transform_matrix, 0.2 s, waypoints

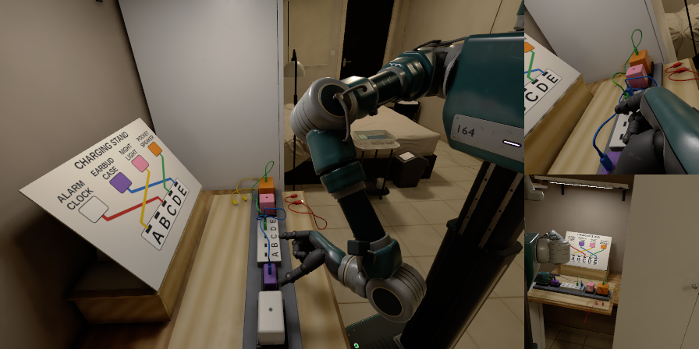R 489 -58 141, 81 -40 -43, -39 -91 12, 71, tips 15 -12 123, 15 105 124, 6 44 74, -10 40 66, -21 39 60. Base. Camera 628 282 556, -25 -84 -49, -95 31 -5
matrix: 0.439 -0.390 0.810 0.489 -0.071 -0.913 -0.401 -0.058 0.896 0.118 -0.428 0.141; gripper: 0.071; thumb: 0.015 -0.012 0.123; index: 0.015 0.105 0.124; middle: 0.006 0.044 0.074; ring: -0.010 0.040 0.066; little: -0.021 0.039 0.060
base: 0.000 0.000 0.000

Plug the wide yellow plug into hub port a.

matrix: 0.438 -0.394 0.808 0.489 -0.071 -0.911 -0.406 -0.058 0.896 0.120 -0.427 0.171; gripper: 0.055; thumb: 0.015 0.003 0.124; index: 0.015 0.096 0.125; middle: 0.006 0.044 0.073; ring: -0.010 0.040 0.065
